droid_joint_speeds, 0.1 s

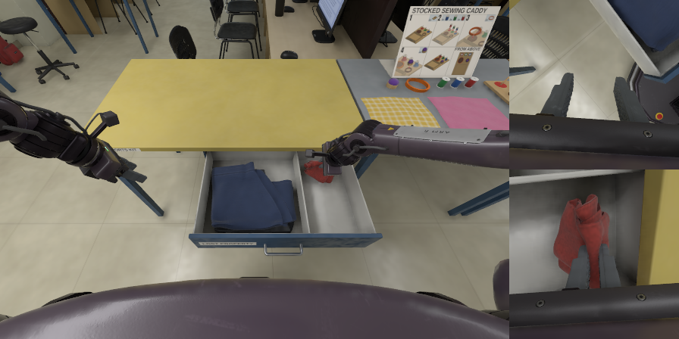R joints 91 47 -124 92 -38 -19 41, 584 -260 118, 44 0 -90, 90 0 44, 10. L joints 79 88 -76 121 -73 5 80, 430 323 289, 25 -23 -94, -69 -72 -1, 47. Torso joints 695. Base. Head 0 55. Camera 127 1 740, 57 0 -82, 0 -100 0

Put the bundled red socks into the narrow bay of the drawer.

[-0.13, -0.03, -0.03, -0.08, 0.27, -0.16, -0.07, 0.96, 0.00, 0.00, 0.00, 0.00, 0.00, 0.00, 0.00, 0.58, 0.000, 0.000, 0.000, 0.00, 0.00, 0.00]
